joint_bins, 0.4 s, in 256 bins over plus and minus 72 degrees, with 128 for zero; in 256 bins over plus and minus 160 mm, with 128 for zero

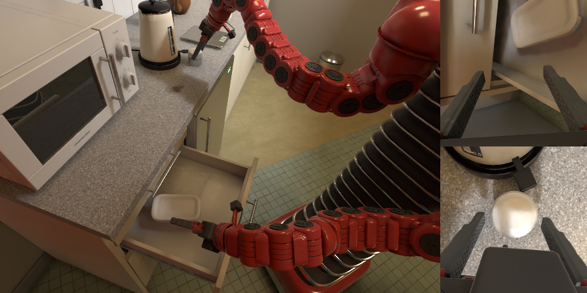R joints 34 31 25 8 14 -34 -34, 390 -780 965, 30 -29 -91, -70 -71 0, 77. L joints 15 11 -27 18 -5 -26 58, 688 -155 797, 43 -66 -61, -61 29 -74, 80. Torso joints 572. Camera 778 104 1466, -36 -56 -75, -89 44 9

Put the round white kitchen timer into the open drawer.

130 128 126 126 128 131 128 246 128 128 128 128 128 128 128 255 128
